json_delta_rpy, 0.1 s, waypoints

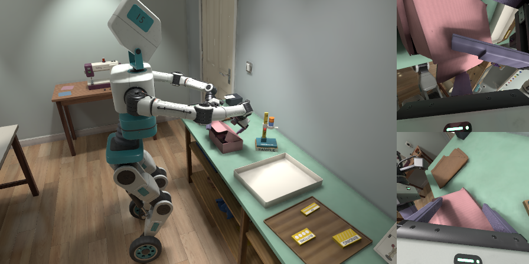R 571 -37 109, -10 70 -71, 68 -47 -56, 126. L 432 -74 132, -26 -75 -60, 47 -64 61, 0. Base. Camera 87 -1450 896, 18 85 -49, 98 -21 -2

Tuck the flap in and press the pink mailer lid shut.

{"right": {"position": {"x": -8.9, "y": 1.9, "z": -4.1}, "rotation": {"roll": -0.4, "pitch": 1.7, "yaw": 0.7}, "grip": 0.97}, "left": {"position": {"x": 14.4, "y": 1.7, "z": -17.1}, "rotation": {"roll": 1.8, "pitch": -9.8, "yaw": 0.3}}, "base": {"forward": 0.3, "left": 0.0, "turn_left": 0.0}}
